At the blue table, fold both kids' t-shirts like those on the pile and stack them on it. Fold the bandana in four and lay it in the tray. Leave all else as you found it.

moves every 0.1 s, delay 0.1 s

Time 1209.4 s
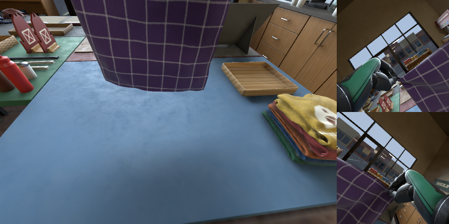C545 R527479341490564576492423564000t514543623i521553625m504552625r487547622l472549610e605514277 L448479336501564577500577436000t515454622i521444625m504447623r488448622l472447609e395532266 E494530

hold
hold
hold
hold
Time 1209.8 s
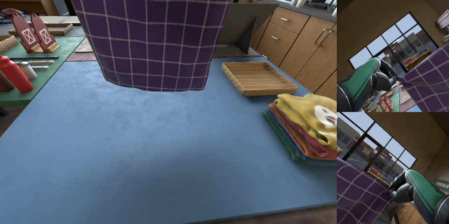C545 R527479341490564576492423564000t514543623i521553625m504552625r487547622l472549610e605514277 L448479336501564577500577436000t515454622i521444625m504447623r488448622l472447609e395532266 E494530

hold
hold
hold
hold
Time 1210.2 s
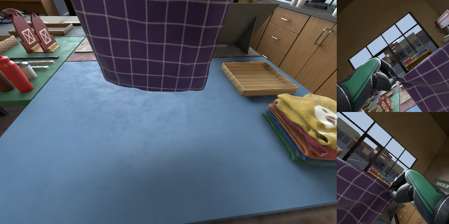C545 R527479341490564576492423564000t514543623i521553625m504552625r487547622l472549610e605514277 L448479336501564577500577436000t515454622i521444625m504447623r488448622l472447609e395532266 E494530

hold
hold
hold
hold
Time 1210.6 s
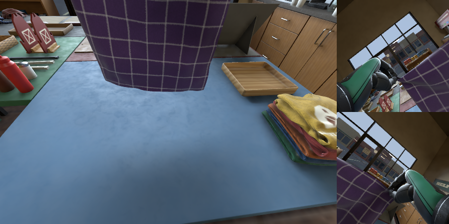C545 R527479341490564576492423564000t514543623i521553625m504552625r487547622l472549610e605514277 L448479336501564577500577436000t515454622i521444625m504447623r488448622l472447609e395532266 E494530

hold
hold
hold
hold
